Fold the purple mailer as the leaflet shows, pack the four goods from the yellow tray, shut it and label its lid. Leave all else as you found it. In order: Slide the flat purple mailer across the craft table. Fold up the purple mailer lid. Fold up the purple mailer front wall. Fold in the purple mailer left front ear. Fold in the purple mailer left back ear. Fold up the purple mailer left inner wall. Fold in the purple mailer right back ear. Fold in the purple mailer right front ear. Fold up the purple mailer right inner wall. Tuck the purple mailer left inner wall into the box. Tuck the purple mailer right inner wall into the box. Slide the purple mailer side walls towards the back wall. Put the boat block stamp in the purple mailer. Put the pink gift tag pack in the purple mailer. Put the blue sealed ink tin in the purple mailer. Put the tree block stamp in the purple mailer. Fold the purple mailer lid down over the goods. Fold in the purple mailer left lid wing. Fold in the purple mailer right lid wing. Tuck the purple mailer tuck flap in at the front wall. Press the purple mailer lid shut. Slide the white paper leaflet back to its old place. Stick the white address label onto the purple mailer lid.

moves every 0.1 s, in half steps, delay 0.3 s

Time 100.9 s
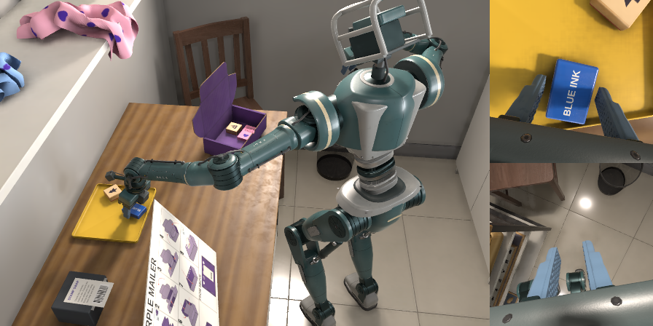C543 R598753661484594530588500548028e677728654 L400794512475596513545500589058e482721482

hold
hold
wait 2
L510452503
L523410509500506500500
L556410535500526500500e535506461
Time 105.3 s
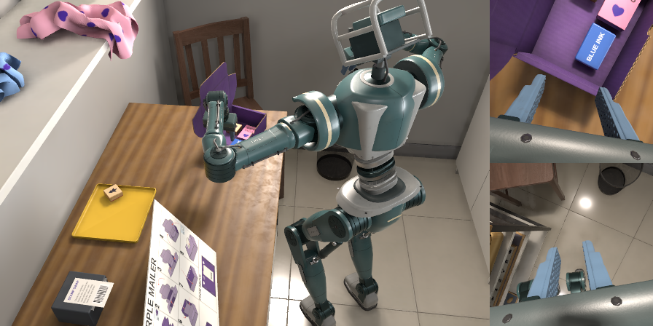C543 R598753660484594530588500548028e677728654 L473770575501596529599503485062e480720485

L380512444504414508504
L377512451504410508500e487498511
L380512458506410509500e475498524
L382512459506410509500e467492533
L382512459506410509503e460490545
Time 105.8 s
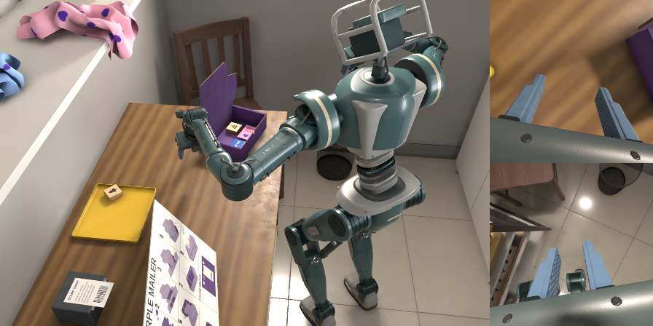C543 R598753661484594530588500548028e677727654 L444772555477594526586507551065e490722474

L383514458506410509500
L384512459506410509500
L389514460504412508500
L392512462504414508503
L406510467504426508500
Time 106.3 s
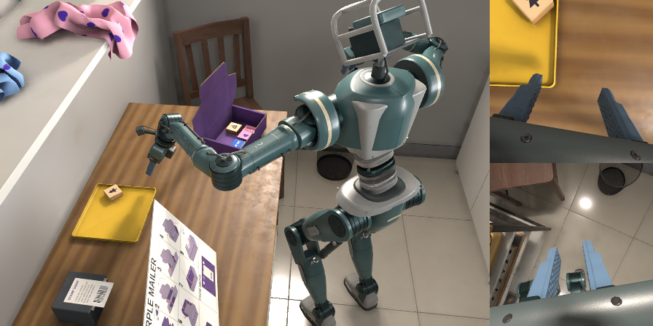C543 R597753661484594530588500548028e677728654 L412775543458591503521507598069e482721483

L423510474505438506500
L433508477504446505500
L455506487502464504500
L481502499500484503500
hold
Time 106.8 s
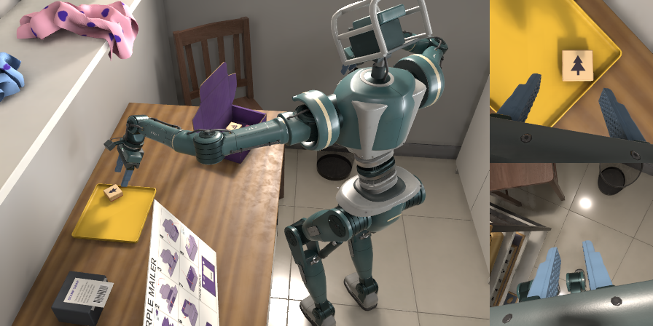C543 R597753661484594530588500548028e677728654 L386778533461589476451502587072e470717506

hold
hold
L499502502
L496512499498500503495
L481540492494500508500
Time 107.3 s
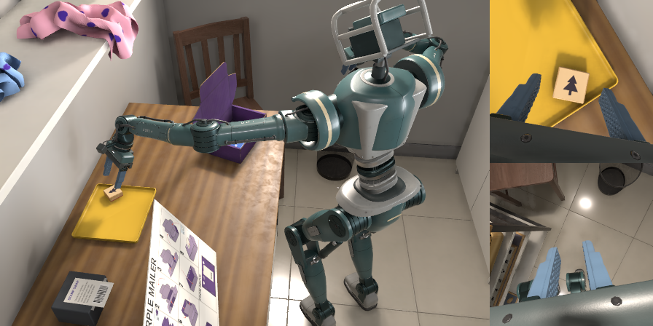C543 R598753661484594530588500548028e677728654 L381779531464588471437500577072e467717516

L475566487489500512500
L481568492491500509500
L492552497497500505481
L498526499
hold
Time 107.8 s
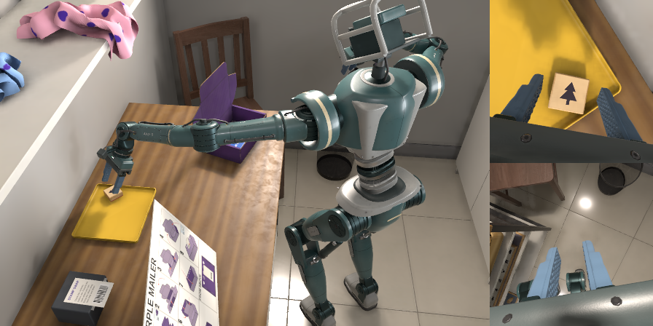C543 R598753661484594530588500548028e677728654 L377786530459585467437500577067e467721520

hold
hold
hold
L507454500
L519414504501502498500
L543418511501512498500
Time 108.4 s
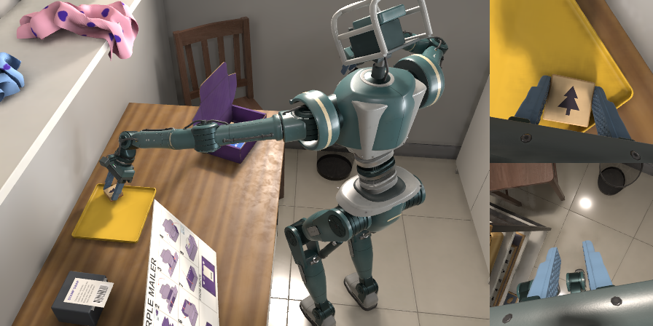C543 R598753661484594530588500548028e677728654 L376793530457584465437500577050e467724523

L565450522500522497500
L579468527501528496500
L598478536499534494500
L615486543500542493500
Re500502500 L627488549500548493500e543518423
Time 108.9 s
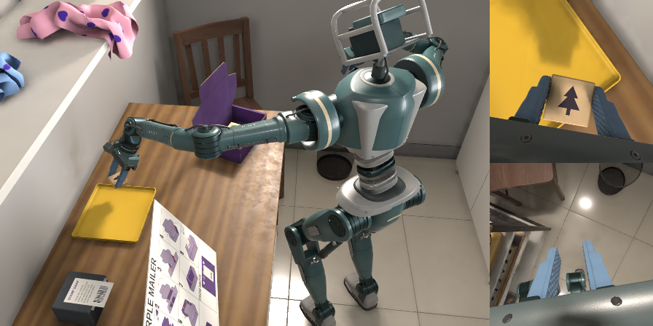C543 R598753661484594530588500548028e677728654 L385779532456584469443500582050e469717507

L633488551500548493500e542520434
L635490552501548491500e538518446
L636490554500550490500e534510456
L636490554500550490500e528514468
L634490554500550490500
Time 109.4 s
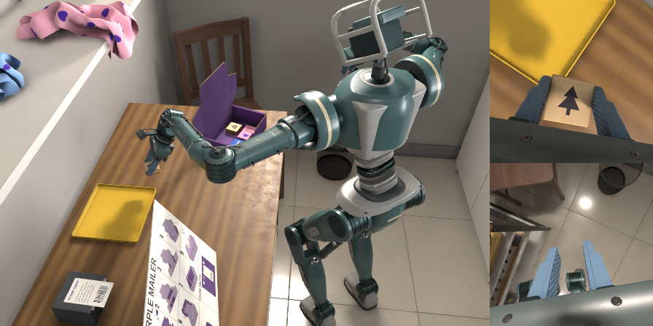C543 R598753661484594530588500548028e677728654 L415774543451586487478502597050e480720486

L628492565500546493500
L622494580500542493500
L601496600500534493500
L583500618500526493500
L562502630499518494500
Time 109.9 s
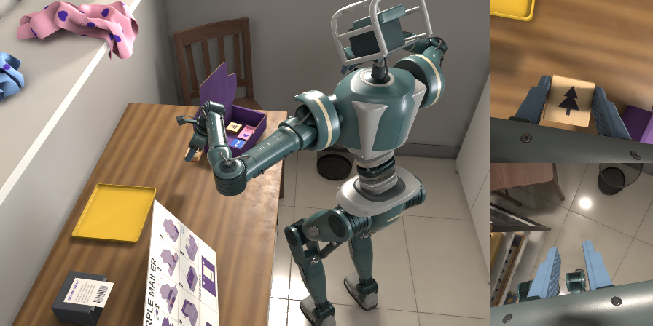C543 R598753661484594530588500548028e677728654 L450770557456589509521501598050e485722479

L548506633500512497500
L530530615500508497500e457478632
L515560589501506498500e475490600
L495582555e488506565
L484592526
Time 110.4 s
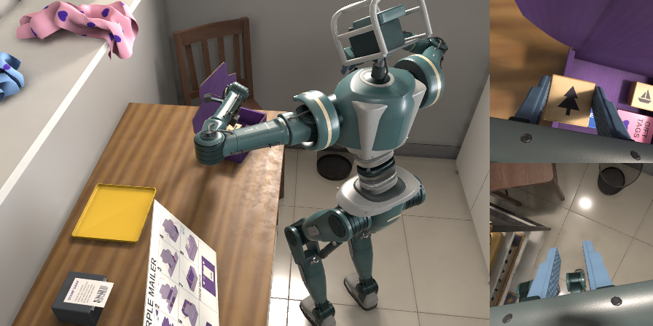C543 R597753661484594530588500548028e677728654 L470770587462591517542501591050e470715506

L481584509
L487564501
L494536501
L498514499500500500511
hold
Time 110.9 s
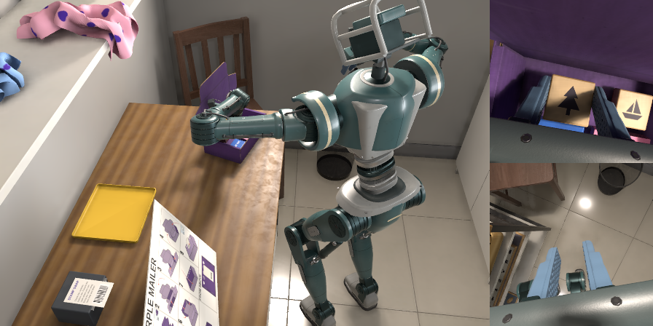C543 R597753661484594530588500548028e677728654 L470789601463591518544500590050e466717524

hold
hold
hold
hold
R483494513501480506503 L507458497
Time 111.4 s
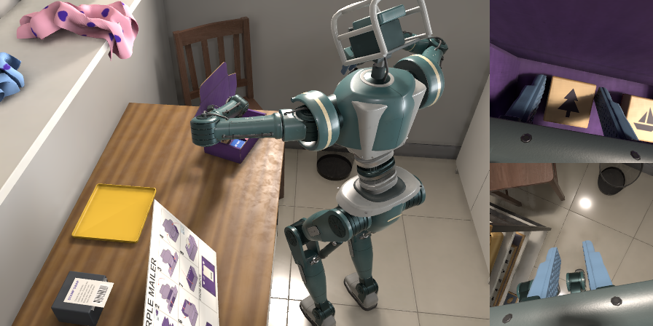C543 R597753661484594530588500548028e677728654 L469794601463591518544500590061e466719525

R468486524503462510500 L515416496
R463482528503454512500 L530390499501502496500e502466480
R460484528505454513500 L545386505499506487493e503462495
R462484529505452513500 L564396531499512474500
R463484528505452513500 L582414557498518462488
